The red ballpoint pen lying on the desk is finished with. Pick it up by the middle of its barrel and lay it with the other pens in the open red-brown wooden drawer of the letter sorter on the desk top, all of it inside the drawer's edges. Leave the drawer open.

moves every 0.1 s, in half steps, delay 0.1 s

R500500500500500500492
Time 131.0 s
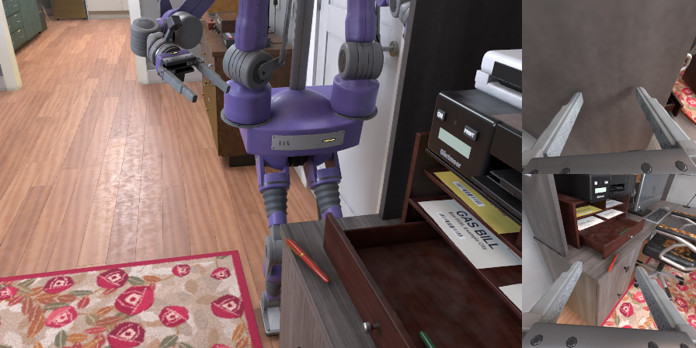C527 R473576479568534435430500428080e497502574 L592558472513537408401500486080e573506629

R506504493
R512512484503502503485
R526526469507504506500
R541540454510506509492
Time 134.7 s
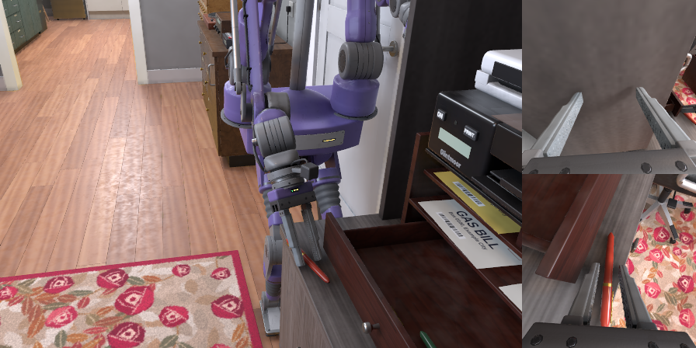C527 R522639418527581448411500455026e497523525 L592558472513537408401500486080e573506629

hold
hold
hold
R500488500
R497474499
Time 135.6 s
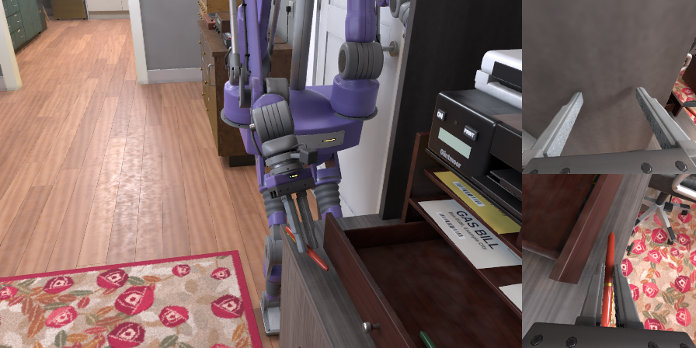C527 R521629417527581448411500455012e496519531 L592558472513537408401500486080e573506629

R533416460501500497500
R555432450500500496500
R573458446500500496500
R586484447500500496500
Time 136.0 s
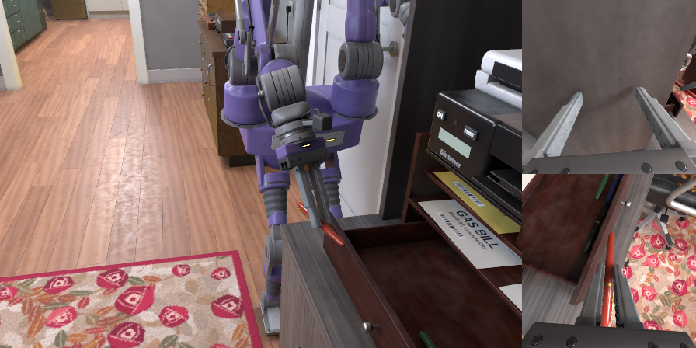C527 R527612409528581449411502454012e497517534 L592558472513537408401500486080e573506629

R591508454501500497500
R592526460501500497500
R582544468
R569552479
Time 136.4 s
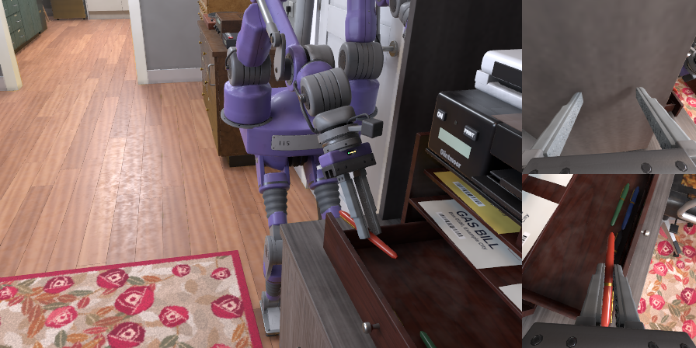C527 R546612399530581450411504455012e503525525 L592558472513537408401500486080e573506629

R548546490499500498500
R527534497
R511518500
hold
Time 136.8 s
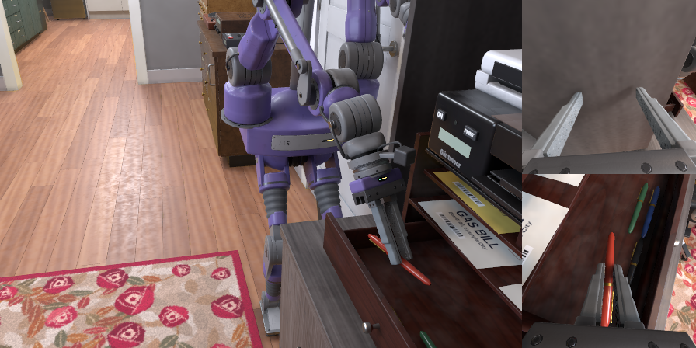C527 R557622397531581450411505455012e508532519 L592558472513537408401500486080e573506629

hold
hold
R498514501
R500530500
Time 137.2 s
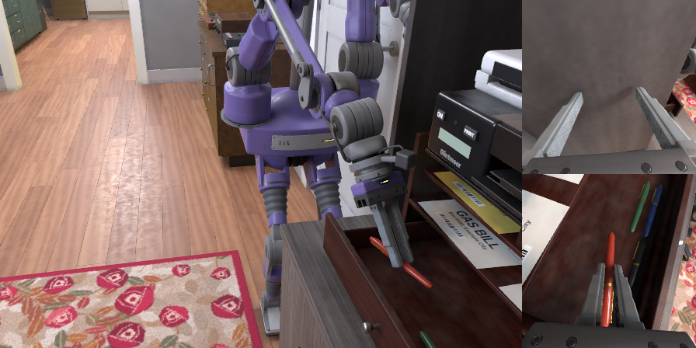C527 R558622397531581450411505455012e509533519 L592558472513537408401500486080e573506629

R499542498
R500548500
R500538500
R500522500500500500512
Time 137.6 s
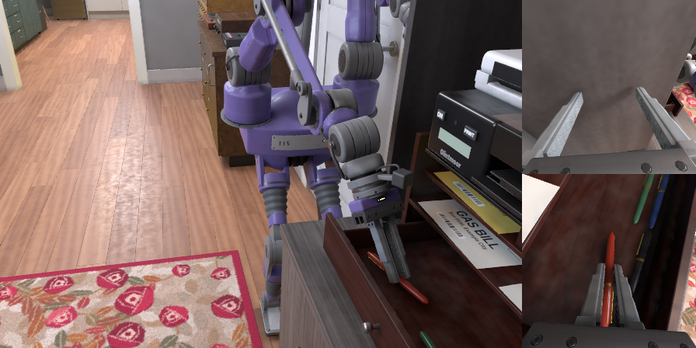C527 R558632396531581449411505455012e509536516 L592558472513537408401500486080e573506629

R498510501
hold
R500500500
hold
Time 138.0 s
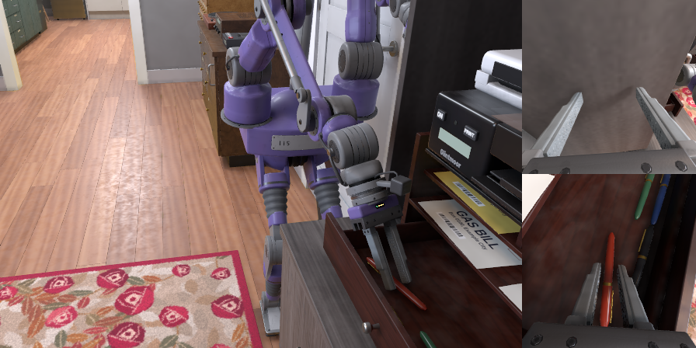C527 R558634397531581449411505455024e510537516 L592558472513537408401500486080e573506629

hold
R499488503
R494472507
R490450513
R485430520500500500540
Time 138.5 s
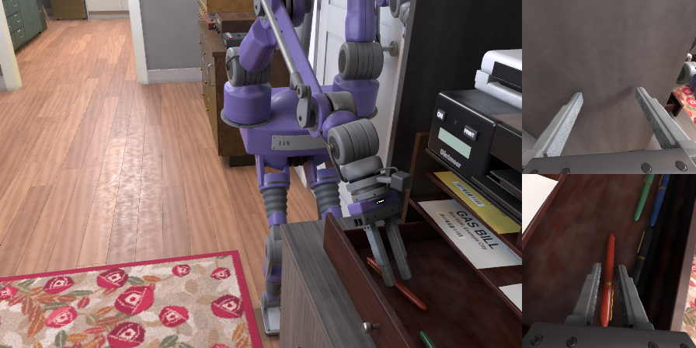C527 R557631397531581450411505455024e509536517 L592558472513537408401500486080e573506629

R478416525500500500540
R471410528500500500540
R462416528500500500540
R459430527500500500536
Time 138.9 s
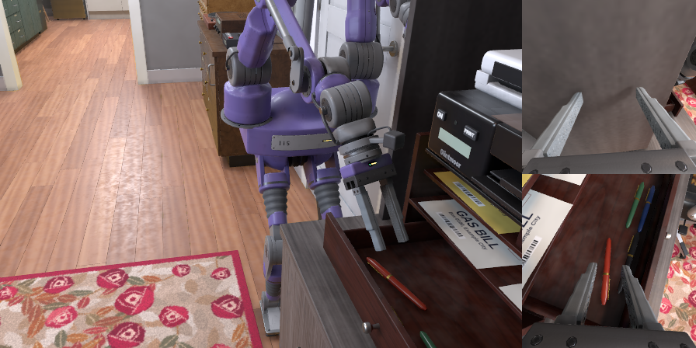C527 R553614402530581450411505455044e505525525 L592558472513537408401500486080e573506629

R464452522
R472472516
R486488508
hold
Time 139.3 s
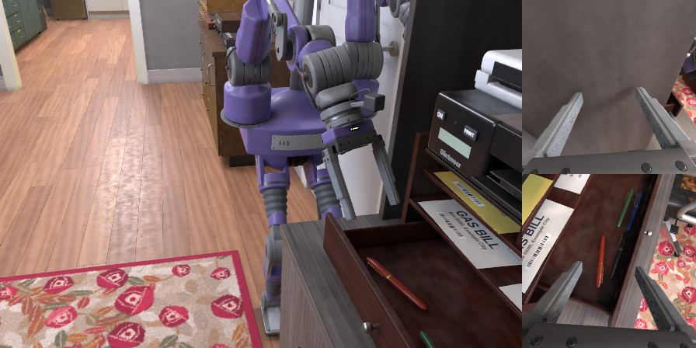C527 R545603407530581450411505455080e501518533 L592558472513537408401500486080e573506629

hold
hold
hold
hold
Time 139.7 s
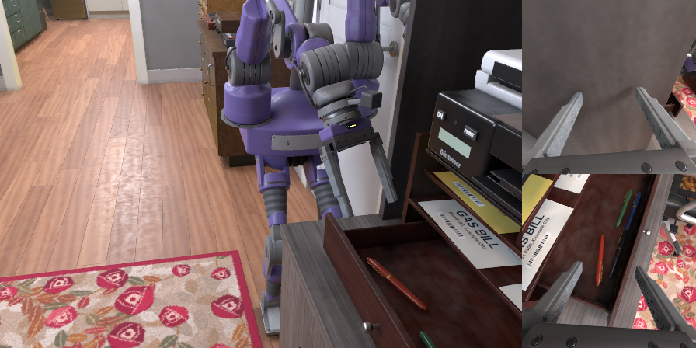C527 R544602407530581450411505455080e501518533 L592558472513537408401500486080e573506629

hold
hold
hold
hold
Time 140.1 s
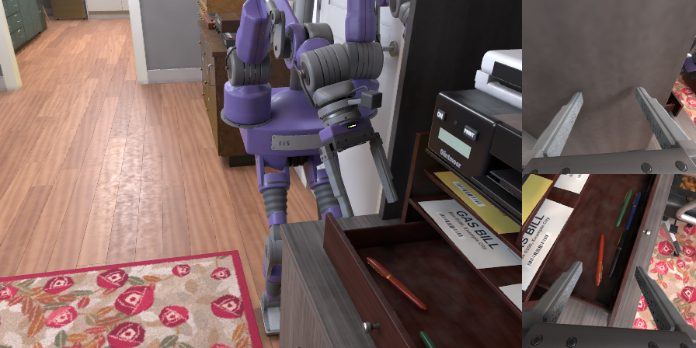C527 R545602407530581450411505455080e501518533 L592558472513537408401500486080e573506629

done
